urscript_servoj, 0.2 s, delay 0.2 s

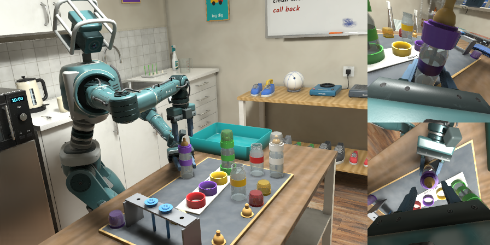R joints 90 80 -86 125 92 -94 110, 350 -335 990, 1 -1 -100, 90 43 0, 62. L joints 50 -12 -94 59 -25 13 -104, 351 -339 860, -2 -98 -19, -100 2 1, 51. Torso joints 403. Base. Camera 50 -1553 1421, 23 93 -29, 96 -26 -8
servoj([1.5762, 1.3946, -1.5063, 2.1847, 1.5975, -1.6335, 1.9217]) # right
rq_move(111) # right
servoj([0.8778, -0.2158, -1.6413, 1.0373, -0.4300, 0.2292, -1.8170]) # left
rq_move(137) # left
set_torso([0.403])
set_base([0.000, 0.000, 0.0000])

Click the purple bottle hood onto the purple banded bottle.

servoj([1.5850, 1.6866, -1.4601, 2.3213, 1.6133, -1.6656, 1.6226]) # right
servoj([0.8779, -0.2153, -1.6416, 1.0387, -0.4301, 0.2280, -1.8168]) # left
rq_move(148) # left
